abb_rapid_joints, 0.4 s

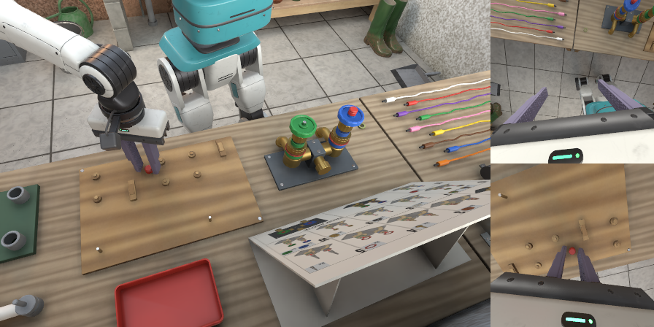R joints 102 83 -111 114 -92 81 -108, 372 -411 878, 0 0 -100, -66 -75 0, 29. L joints 144 50 -106 108 131 -104 59, 341 228 1179, 0 0 -100, 0 -100 0, 128. Torso joints 355. Base. Camera 771 -459 1429, -43 36 -83, 57 82 6
T_ROB_R: MoveAbsJ [101.9,82.7,-110.9,113.8,-92.3,81.1,-107.7], vmax, fine, tool0;
T_ROB_R: g_MoveTo 28.7;
T_ROB_L: MoveAbsJ [144.2,50.0,-106.0,108.4,130.8,-104.4,58.8], vmax, fine, tool0;
T_ROB_L: g_MoveTo 128.0;
Set_torso [355.1];
Set_base [0.0,0.0,0.0];

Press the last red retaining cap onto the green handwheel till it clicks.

T_ROB_R: MoveAbsJ [101.7,82.8,-111.0,113.8,-92.5,80.8,-107.8], vmax, fine, tool0;
T_ROB_R: g_MoveTo 0.0;
